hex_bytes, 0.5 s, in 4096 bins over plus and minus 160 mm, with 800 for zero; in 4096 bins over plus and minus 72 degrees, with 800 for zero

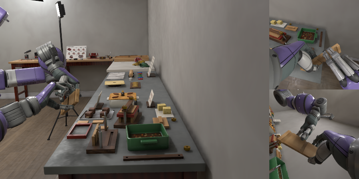R -243 231 986, 82 34 47, 1 -81 58, 47, tips 15 14 124, 24 76 125, 6 76 125, -11 43 56. L -270 250 1039, -3 81 -59, -84 -34 -42, 28, tips 15 -25 125, 23 -68 125, 7 -69 126, -10 -41 65. Base. Camera 490, -1 20 98, 100 3 0

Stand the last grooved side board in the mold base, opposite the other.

800800800800800800ABA800800800800800800800800800800800800800800800800800800E797FF78F80180187C801800895801800800800800800800
